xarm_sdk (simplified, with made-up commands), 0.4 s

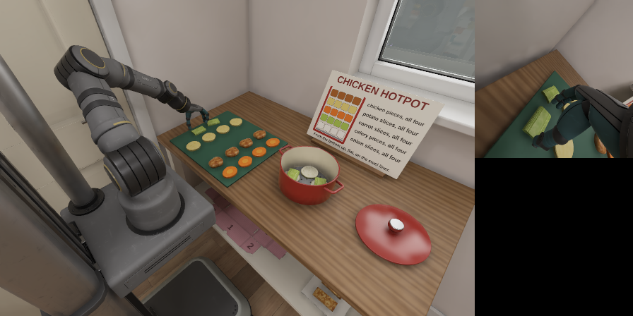R 426 330 48, 0 -1 -100, 100 -6 0, 64, tips 13 1 105, 18 78 106, 3 77 105. Base. Camera -33 -431 625, 49 56 -67, 72 -69 -4
arm.set_servo_cartesian([425.9, 329.9, 48.4, 180.0, 0.3, 86.6])
arm.set_gripper_position(670)
arm.move_thumb(12.9, 1.3, 104.8)
arm.move_index(18.2, 77.6, 105.7)
arm.move_middle(3.3, 77.3, 105.3)
base.move(0.0, 0.0, 0.0)

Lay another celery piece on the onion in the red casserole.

arm.set_servo_cartesian([425.7, 329.3, 20.8, 180.0, 0.3, 84.5])
arm.set_gripper_position(674)
arm.move_thumb(13.0, 1.6, 104.8)
arm.move_index(18.1, 77.2, 105.7)
arm.move_middle(3.3, 77.8, 105.3)
